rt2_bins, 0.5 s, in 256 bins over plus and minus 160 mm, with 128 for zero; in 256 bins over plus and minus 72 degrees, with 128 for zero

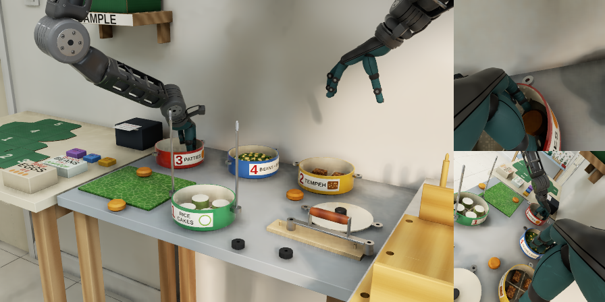R 299 -259 1041, 0 0 -100, 0 100 0, 96, tips 15 -12 123, 21 106 124, 4 106 125, -13 107 122. L 355 250 789, 9 -11 -99, -88 -48 -2, 27, tips 15 -18 124, 15 -76 125, 7 -44 69, -10 -41 60. Base. Camera -814 -603 1294, 80 50 -33, 53 -85 0

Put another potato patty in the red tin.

0 128 128 128 128 128 128 0 128 128 128 128 128 128 128 128 128 128 128 128 125 128 156 129 129 127 179 128 129 128 128 127 128 128 129 131 128 129 132 128 128 128
